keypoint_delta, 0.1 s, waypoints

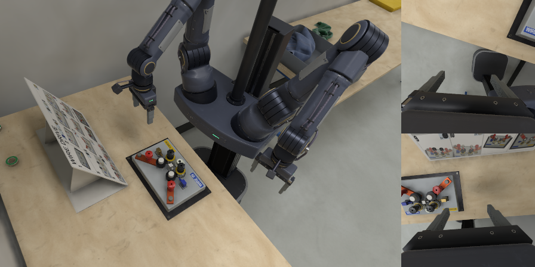R -105 750 698, 0 100 0, -60 0 80, 90. L 354 796 479, 0 100 0, -76 0 65, 110. Base. Camera 1791, 11 77 63, 99 -15 0

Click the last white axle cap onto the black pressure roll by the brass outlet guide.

done
